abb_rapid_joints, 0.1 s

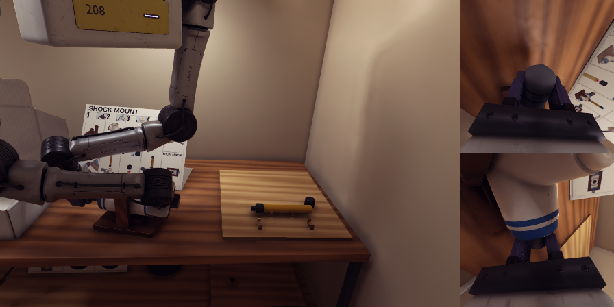R joints -6 12 -59 94 43 -75 15, 95 63 76, -48 45 -75, -41 65 64, 27. L joints 0 -5 -112 81 18 -97 145, -126 -76 73, -18 29 -94, -51 79 34, 42. Torso joints 734. Base. Camera 658 -336 539, -58 71 -39, 76 65 6
T_ROB_R: MoveAbsJ [-5.5,12.2,-59.4,93.7,43.1,-74.6,14.7], vmax, fine, tool0;
T_ROB_R: g_MoveTo 27.2;
T_ROB_L: MoveAbsJ [-0.1,-5.1,-112.5,80.8,18.2,-97.1,145.1], vmax, fine, tool0;
T_ROB_L: g_MoveTo 42.2;
Set_torso [734.3];
Set_base [0.0,0.0,0.0];

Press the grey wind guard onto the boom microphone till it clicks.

T_ROB_R: MoveAbsJ [-5.6,12.2,-59.4,93.8,43.1,-74.5,14.8], vmax, fine, tool0;
T_ROB_R: g_MoveTo 0.0;
T_ROB_L: MoveAbsJ [0.9,-3.8,-111.8,82.5,18.5,-97.5,144.6], vmax, fine, tool0;
T_ROB_L: g_MoveTo 32.3;
Set_base [0.0,0.1,0.0];
